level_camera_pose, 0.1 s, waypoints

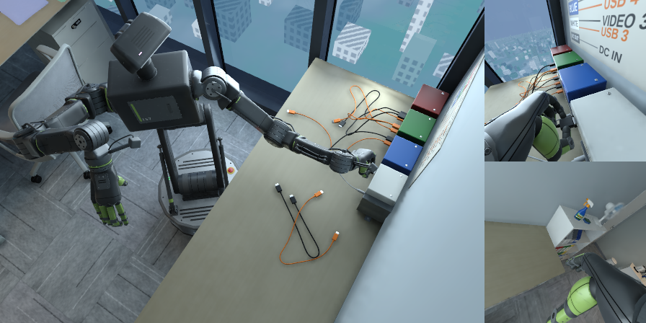R -414 1001 382, 0 100 0, 10 0 -99, 96, tips 15 -12 123, 21 106 124, 4 106 125, -13 107 122, -28 104 102. L 376 1378 626, 39 90 -22, -49 0 -87, 7, tips 17 -31 107, 18 -61 109, 7 -45 63, -10 -43 56, -22 -41 51. Base. Camera 1526, -7 89 44, 100 8 0
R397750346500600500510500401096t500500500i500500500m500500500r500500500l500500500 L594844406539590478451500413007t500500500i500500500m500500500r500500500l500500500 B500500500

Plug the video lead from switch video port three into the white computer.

L596844404540589479453500411000t504475484i505524483r500501500l500500501
